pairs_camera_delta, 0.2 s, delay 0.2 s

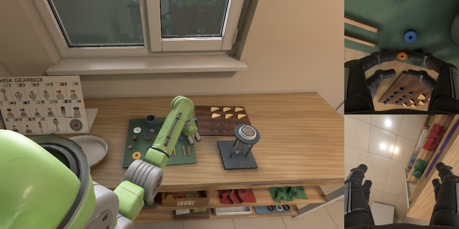R 582 286 450, 0 70 72, -38 -66 65, 126, tips 18 -74 147, 18 74 147, -18 74 147, -18 -74 147. L 100 119 851, 24 60 76, -39 -66 64, 21, tips 19 18 130, 18 -19 130, -18 -19 130, -18 19 130. Base. Head 28 46. Camera 708, 0 -70 -72

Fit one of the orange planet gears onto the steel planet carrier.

L: position x=+0 y=+0 z=+0 grip=-11 thumb thumb_x=+0 thumb_y=-4 thumb_z=+0 index index_x=+0 index_y=+6 index_z=+0 middle middle_x=+0 middle_y=+8 middle_z=+0 ring ring_x=+0 ring_y=-8 ring_z=+0 | base forward=+0 left=+0 turn_left=+0.0
